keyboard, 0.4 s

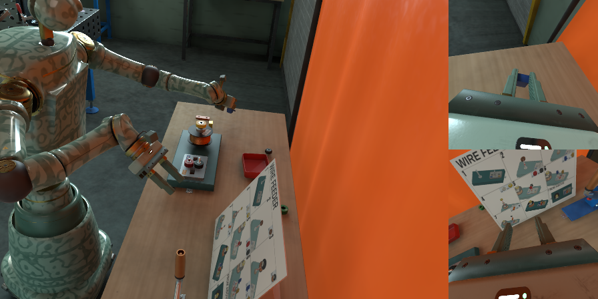R -72 669 850, 76 59 -26, -33 1 -94, 48. L 105 799 1620, 43 58 69, 85 -1 -53, 23. Base. Camera 886, 5 54 84, 100 -9 0

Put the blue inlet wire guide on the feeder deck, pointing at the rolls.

L> a5 r42 s58 e9 x10
